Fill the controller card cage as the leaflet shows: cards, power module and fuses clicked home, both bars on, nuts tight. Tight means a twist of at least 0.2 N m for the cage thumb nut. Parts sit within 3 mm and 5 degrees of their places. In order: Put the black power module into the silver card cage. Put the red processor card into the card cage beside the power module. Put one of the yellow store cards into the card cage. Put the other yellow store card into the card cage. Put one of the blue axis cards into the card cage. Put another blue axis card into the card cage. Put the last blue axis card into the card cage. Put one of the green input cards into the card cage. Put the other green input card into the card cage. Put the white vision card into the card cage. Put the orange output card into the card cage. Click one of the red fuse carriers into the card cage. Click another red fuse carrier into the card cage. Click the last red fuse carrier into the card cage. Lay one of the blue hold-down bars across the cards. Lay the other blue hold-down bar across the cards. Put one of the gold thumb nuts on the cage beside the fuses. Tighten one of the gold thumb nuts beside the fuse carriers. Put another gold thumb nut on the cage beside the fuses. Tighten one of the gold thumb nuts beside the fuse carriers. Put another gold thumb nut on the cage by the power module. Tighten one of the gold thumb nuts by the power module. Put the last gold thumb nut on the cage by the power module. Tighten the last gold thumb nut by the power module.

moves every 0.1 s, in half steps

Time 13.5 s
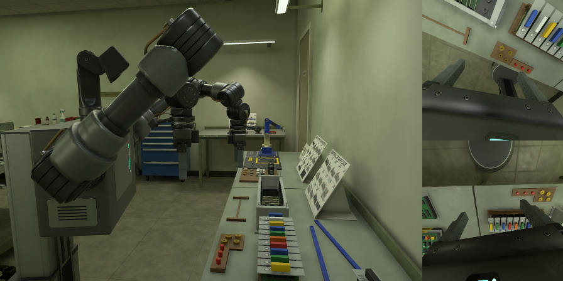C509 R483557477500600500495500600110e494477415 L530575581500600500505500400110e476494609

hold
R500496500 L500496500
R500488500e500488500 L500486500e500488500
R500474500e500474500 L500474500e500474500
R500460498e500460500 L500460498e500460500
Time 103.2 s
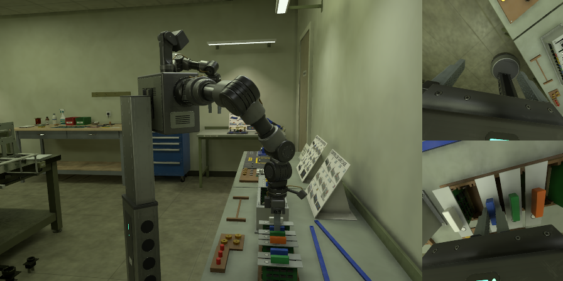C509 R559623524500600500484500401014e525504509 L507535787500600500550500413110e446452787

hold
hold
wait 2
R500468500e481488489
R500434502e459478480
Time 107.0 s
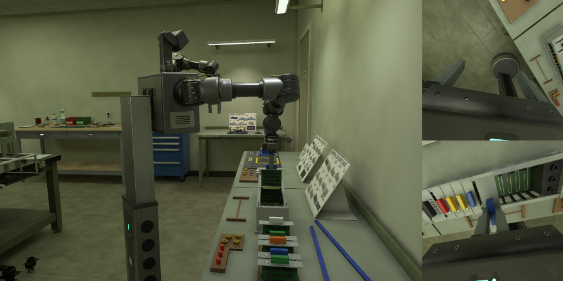C509 R575595644500600500484500401013e581498590 L507535787500600500550500413110e446452787

R500502500
R500512500
R500526498
R500532498
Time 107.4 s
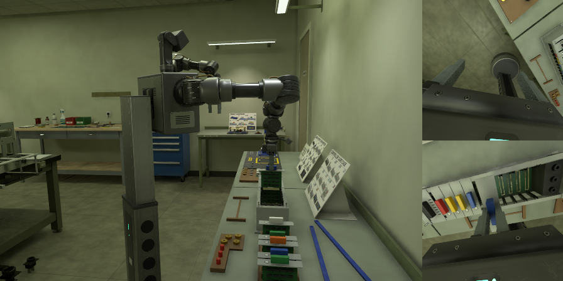C509 R575597644500600500484500401013e581500590 L507535787500600500550500413110e446452787

R500536498
R500550500
R500564500e499538514
R500574500
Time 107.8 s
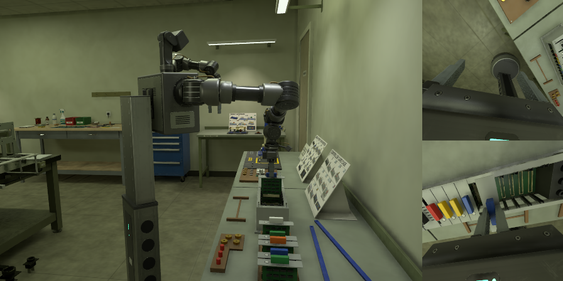C509 R575607644500600500484500401013e581506592 L507535787500600500550500413110e446452787

R500576500
R498562500
R500544498
R500528500
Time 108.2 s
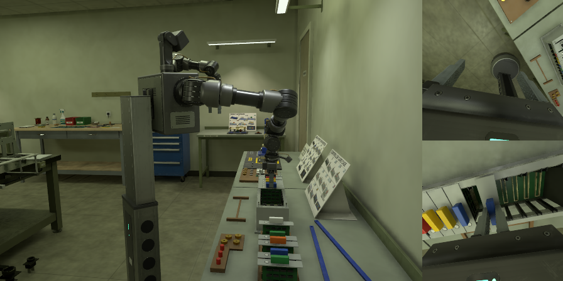C509 R575619644500600500484500401013e580514594 L507535787500600500550500413110e446452787

R500524498
R500526498
R500526500
R500522500
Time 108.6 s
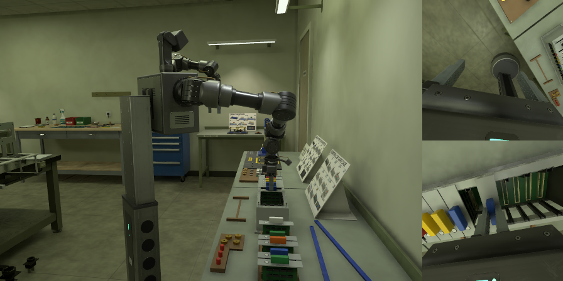C509 R575622644500600500484500401014e579517595 L506535787500600500550500413110e446452787

hold
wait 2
R500506500
R500498498
R500496500
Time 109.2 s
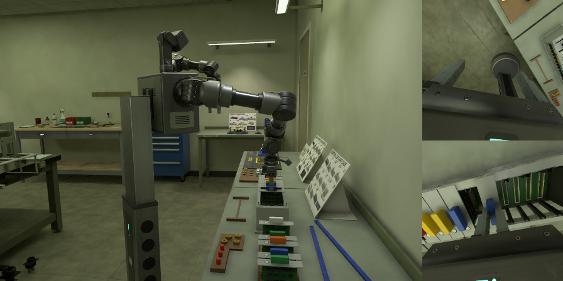C509 R575622644500600500484500401013e579517594 L507535787500600500550500413110e446452787

hold
hold
R500498500500500500515
hold
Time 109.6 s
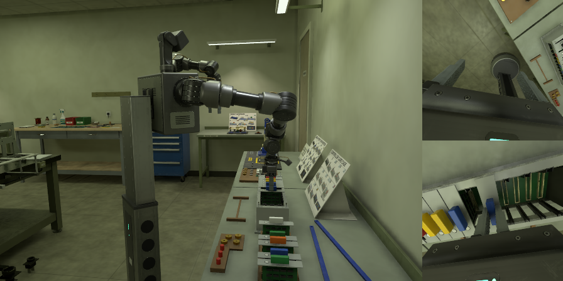C509 R575622644500600500484500401013e579517594 L507535787500600500550500413110e446452787

R500500502
hold
hold
hold
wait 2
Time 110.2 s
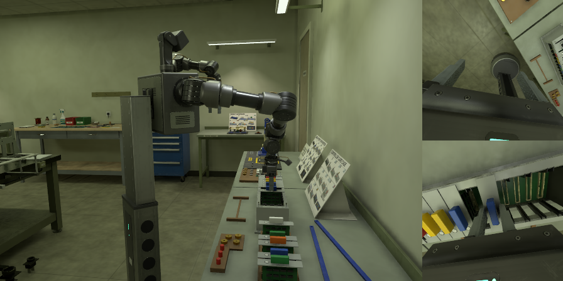C509 R575622644500600500484500401028e579517595 L507535787500600500550500413110e446452787

R500468496
R497438486
R494432452e503450446
R486452415e496460416
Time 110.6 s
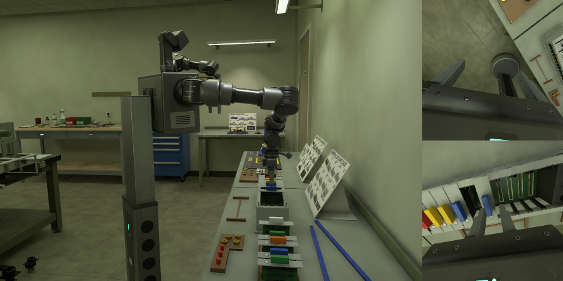C509 R574612638501600500484500401028e580511589 L507535787500600500550500413110e446452787

R483476389e487476395
R484492379e478486383
R482500377
R484500379
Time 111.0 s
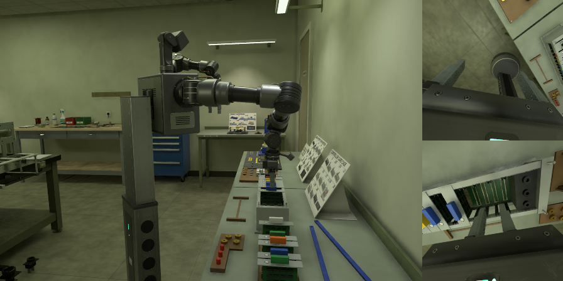C509 R571610615500600500484501401028e576507567 L507535786500600500550500413110e446453787

R482500379
R480500379
R480500379
R482500377
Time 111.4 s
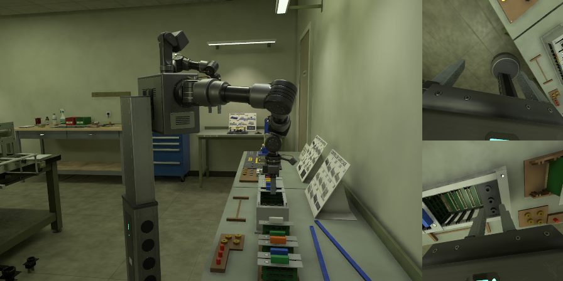C509 R567610590500600500484500401028e564506543 L507535787500600500550500413110e446453787

R482502379
R482500379
R482500379
R484500379
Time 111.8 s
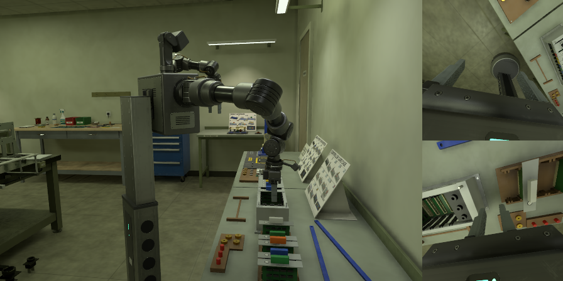C509 R564610566500600500484500401028e546506523 L507535787500600500550500413110e446453787

R482500377
R482500379
R482500379
R484500379
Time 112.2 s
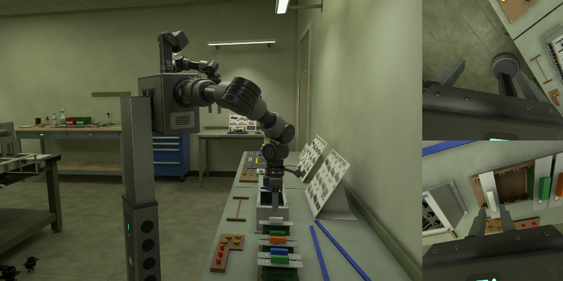C509 R560610542500600500484500401028e526504510 L507535787500600500550500413110e446453787

R484500381
R484500379
R482500379
R482500379
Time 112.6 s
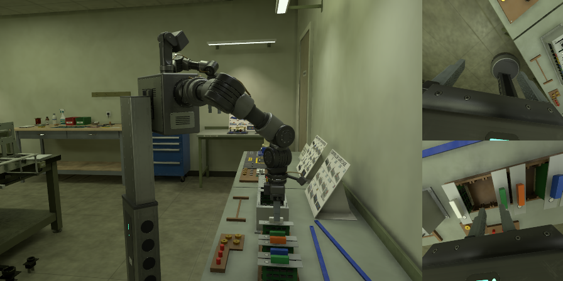C509 R557610518500600500484500401028e513502505 L507535787500600500550500413110e446453787

R482500379e463494490
R484500379e476498493
R482500379e486496497
R484502385e500500498
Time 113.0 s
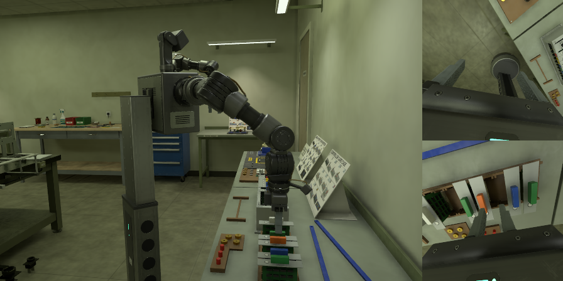C509 R553610494500600500484500401028e508500504 L507535787500600500550500413110e446452787

R486516411
R493528440
R497524472
R500510490
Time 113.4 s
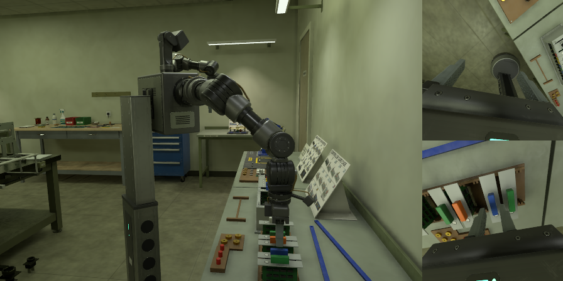C509 R552615483500600500484500401028e511502504 L507535786500600500550500413110e446452787

hold
hold
hold
R500518500
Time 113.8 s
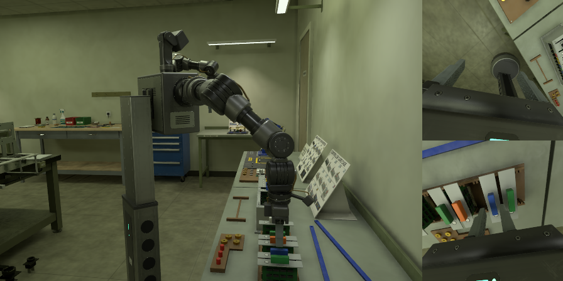C509 R552615483500600500484500401028e511502504 L507535787500600500550500413110e446452787

R500536500
R502544500
R500540500
R500524500
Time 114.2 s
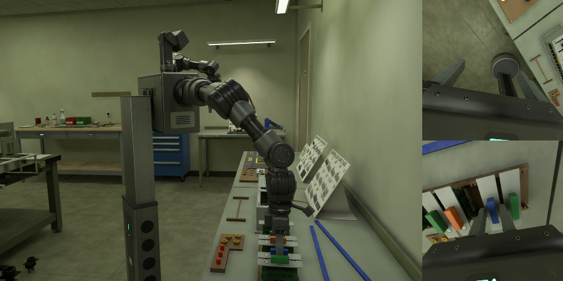C509 R552623483500600500484500401028e516506506 L507535786500600500550500413110e446452787

hold
hold
R498500500500500500472
hold
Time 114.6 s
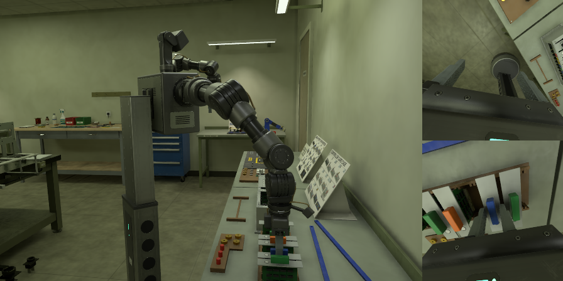C509 R552623483500600500484500401028e517506506 L507535787500600500550500413110e446452787

hold
hold
hold
hold
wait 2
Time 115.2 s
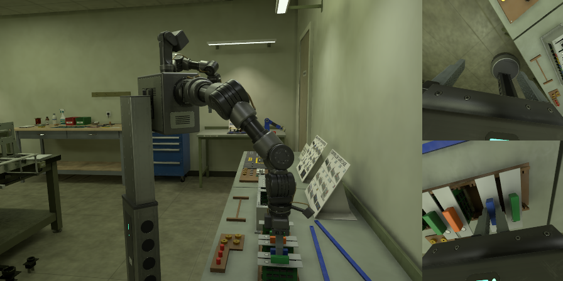C509 R552623483500600500484500401014e517506506 L507535787500600500550500413110e446452787

R500468500
R500434500
R498400500e443456481
R498386502e443452485
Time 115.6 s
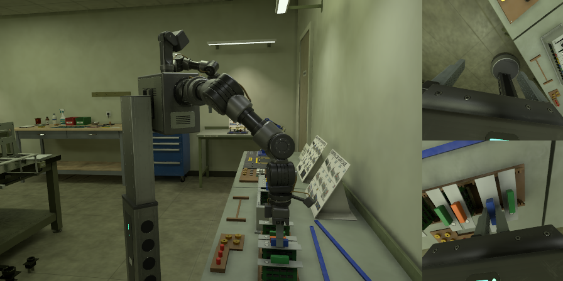C509 R552613483500600500484500401014e510501504 L507535786500600500550500413110e446452787

R498378504e449450490
R501384512e458450494
R508410544
R514442579
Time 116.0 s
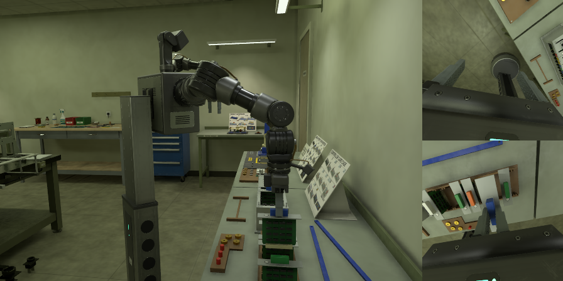C509 R552591486500600500484500401013e501492502 L507535787500600500550500413110e446452787

R517472607
R516490615
R516500621e516514501
R516500619e526518503
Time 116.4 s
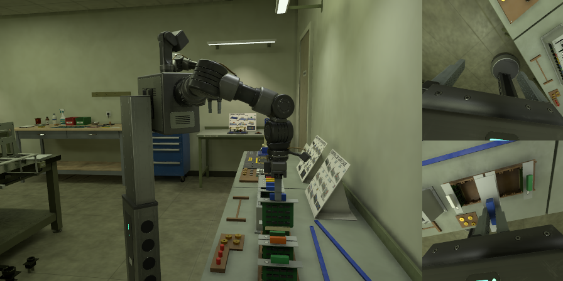C509 R556587508500600499484499401013e501491503 L507535787500600500550500413110e446452787

R518500621e540516506
R518498619e555506511
R518500621e567502517
R516500621
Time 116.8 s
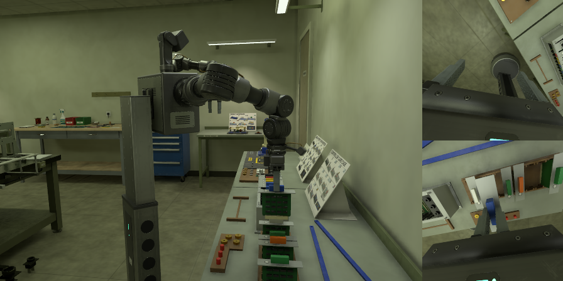C509 R559587532500600500484500401013e511493505 L507535786500600500550500413110e446452787

R516500619
R516500619
R516500619
R516500619
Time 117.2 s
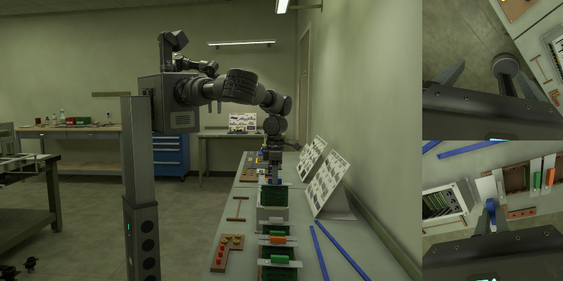C509 R562587555500600500484500401013e528498511 L507535787500600500550500413110e446452787

R518500619
R518498619
R516498619e602532581
R516498621e601520591
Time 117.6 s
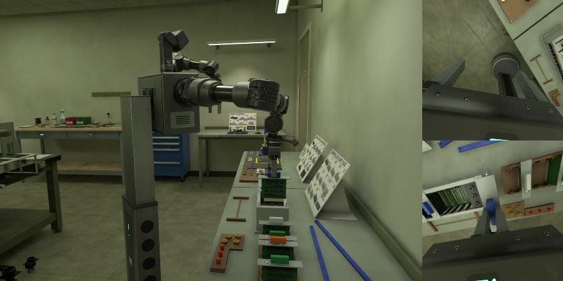C509 R566587579500600500484500401013e548505524 L507535787500600500550500413110e446452787

R516500619e597504601
R516500621e591488608
R516500619e584476616
R516498619e574466621
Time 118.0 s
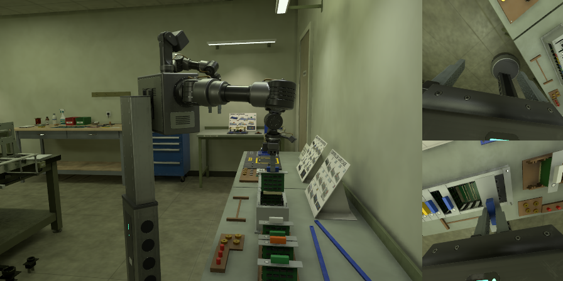C509 R569587603500600500484500401013e566504546 L507535787500600500550500413110e446452787

R516502619e564458627 Le500498500
R515510609e550460624
R512530578e533476595
R506542542
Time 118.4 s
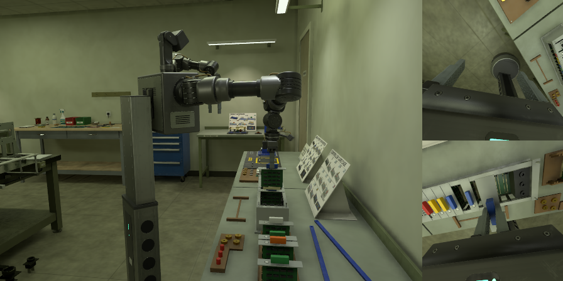C509 R572590624500600499484499401013e577496569 L507535787500600500550500413110e446452787

R501534512
R500514500
R500502498
hold
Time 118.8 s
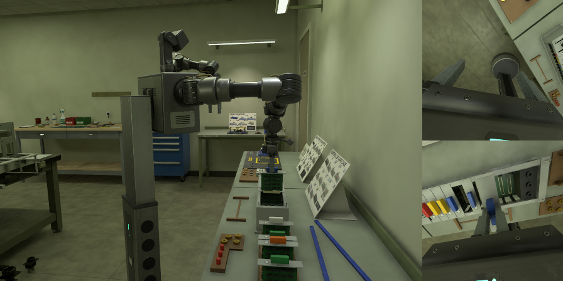C509 R572594626500600500484500401013e578499572 L507535786500600500550500413110e446452787

hold
hold
R500512500
R500526498
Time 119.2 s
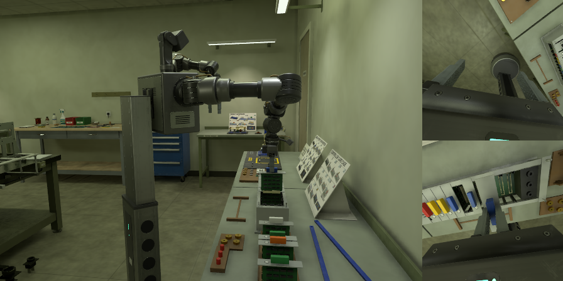C509 R572595626500600500484500401013e578499572 L507535787500600500550500413110e446452787

R498534496
R500536498
R500550500
R500564502
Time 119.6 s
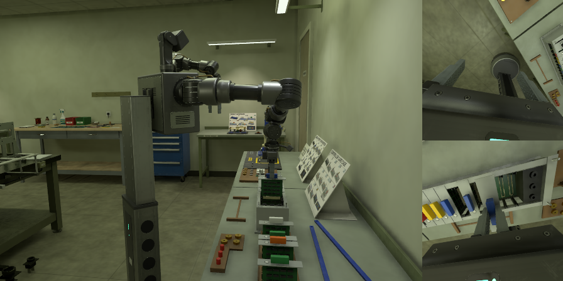C509 R572603626500600500484500401013e578504573 L507535787500600500550500413110e446452787

R498574500
R500576500e499546516
R500562500e499536514
R500544498e499526512
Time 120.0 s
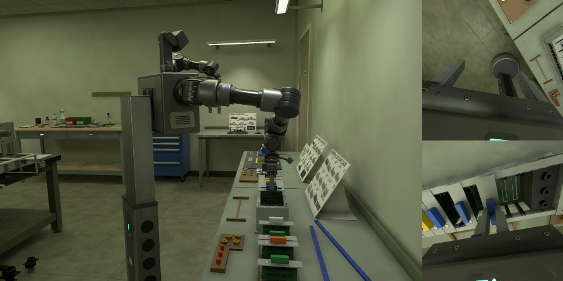C509 R572617626500600500484500401013e578513576 L507535787500600500550500413110e446452787

R500534498
R500528498
R500526498
R500524500
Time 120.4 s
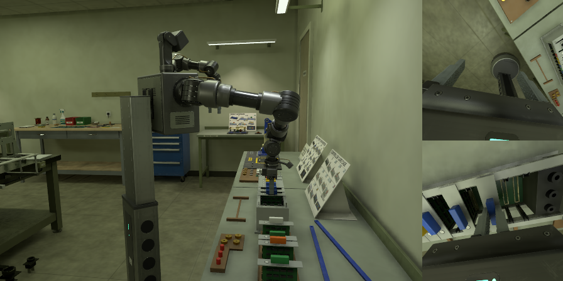C509 R572622626500600500484500401013e578516577 L507535787500600500550500413110e446452787

R500522500
hold
hold
hold
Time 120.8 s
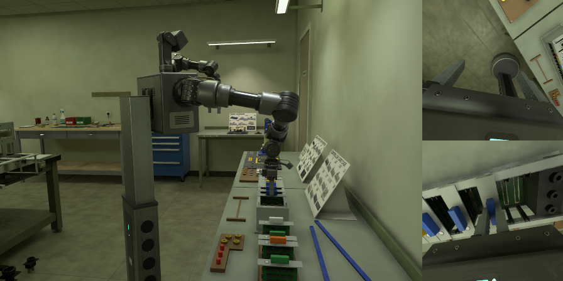C509 R572622626500600500484500401013e578517577 L506535787500600500550500413110e446452787

R500506498
R500498498
R500496498
hold
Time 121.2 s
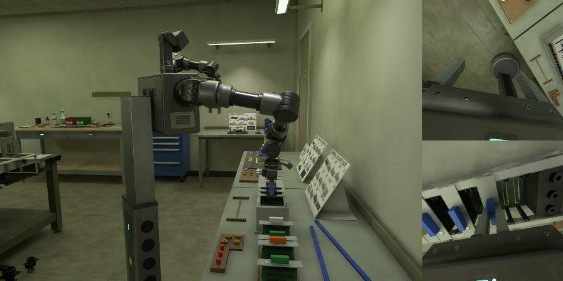C509 R572622626500600500484500401013e577517577 L507535787500600500550500413110e446452787

hold
hold
hold
R500498500498500500515
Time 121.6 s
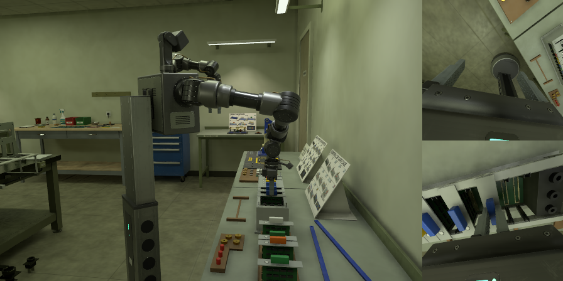C509 R572622626500600500484500401013e577517576 L507535787500600500550500413110e446452787

hold
hold
R498500500
hold
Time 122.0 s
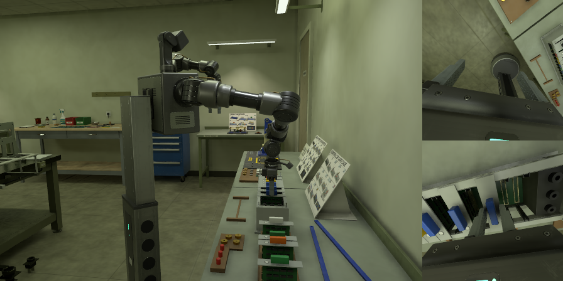C509 R572622626500600499484499401028e578516577 L507535787500600500550500413110e446452787

hold
hold
hold
R500468496
R497440488
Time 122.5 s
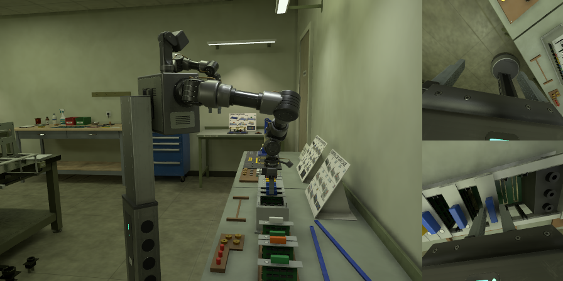C509 R572619625500600500485500401028e578515577 L507535787500600500550500413110e446452787

R494434454
R488452414
R485476389e465474390
R484492379e452484382
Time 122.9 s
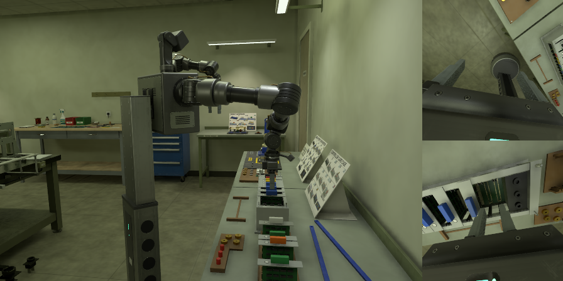C509 R570610609500600500484500401028e574508561 L507535787500600500550500413110e446452787

R484500379e442490381
R482500377e432490383
R482500379500500500500
R482500379
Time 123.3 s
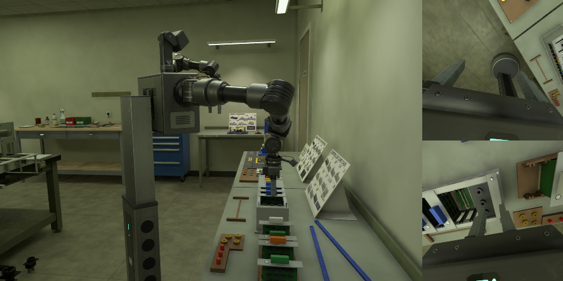C509 R567610585500600500484500401028e561506538 L507535787500600500550500413110e446452787

R482500381
R482500381
R484500379
R484500379
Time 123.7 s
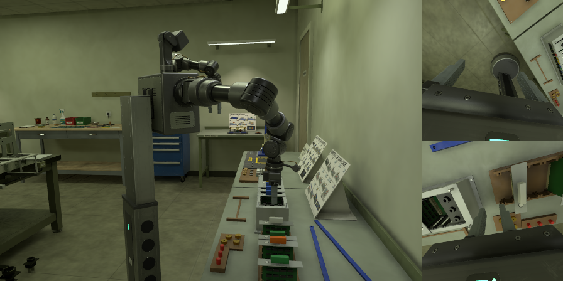C509 R563610561500600500485500401028e542505519 L507535786500600500550500413110e446452787

R484500381
R484500379
R484500379e410496458
R482500377
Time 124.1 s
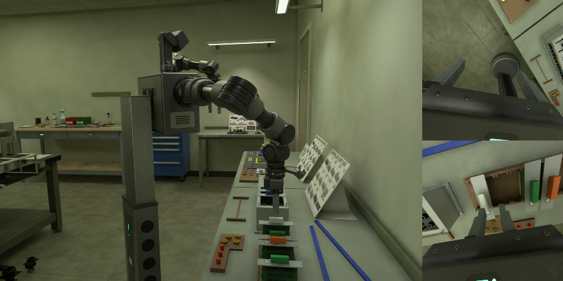C509 R560610537500600500484500401028e523503509 L507535787500600500550500413110e446452787

R484500381
R484502383
R488516409
R493530440
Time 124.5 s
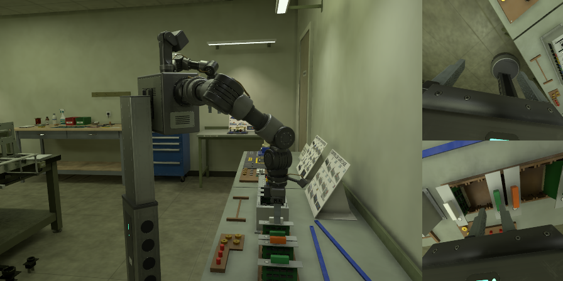C509 R557612516500600500484500401028e512502505 L507535786500600500550500413110e446452787

R497524472
R500510490
hold
hold
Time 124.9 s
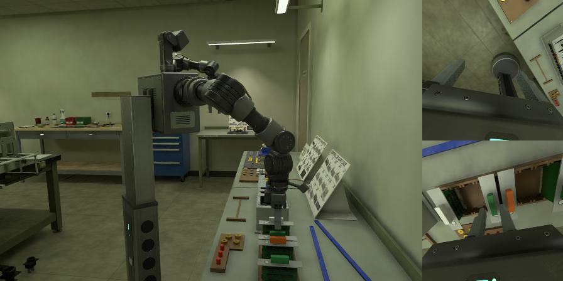C509 R557615514500600500485500401028e513502505 L507535787500600500550500413110e446452787

hold
hold
R500520502e508510504
R500538502
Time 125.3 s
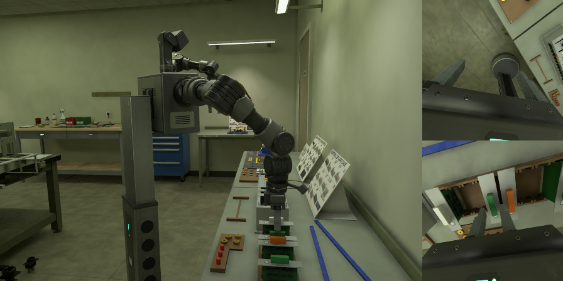C509 R557617514500600500484500401028e513503505 L507535787500600500550500413110e446452787

R502544502
R502538500e541498514
R500524500
hold
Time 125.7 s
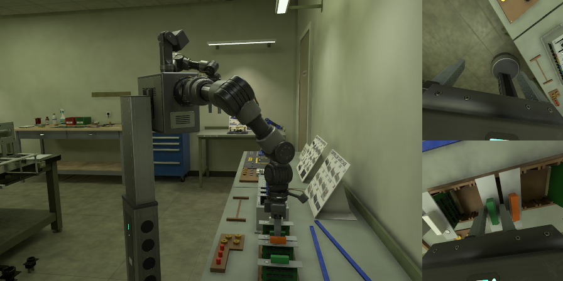C509 R557623514500600500484500401028e520504508 L507535787500600500550500413110e446452787

hold
R500498500500500500472
hold
hold
